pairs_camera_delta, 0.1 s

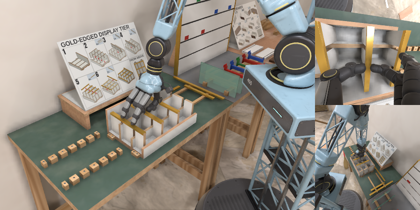R -50 31 1159, -20 90 39, -65 18 -74, 10, tips 0 -16 156, 30 96 176, 0 17 159, -30 95 176. Base. Camera 768, 3 -84 -55

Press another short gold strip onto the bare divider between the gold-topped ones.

position x=+0 y=+3 z=+2 rotation rx=+0.0 ry=+0.2 rz=-0.1 grip=-10 thumb thumb_x=+0 thumb_y=+2 thumb_z=+0 index index_x=+0 index_y=-1 index_z=+0 middle middle_x=+0 middle_y=-7 middle_z=-2 ring ring_x=+0 ring_y=+0 ring_z=+0 | base forward=+0 left=+0 turn_left=+0.0
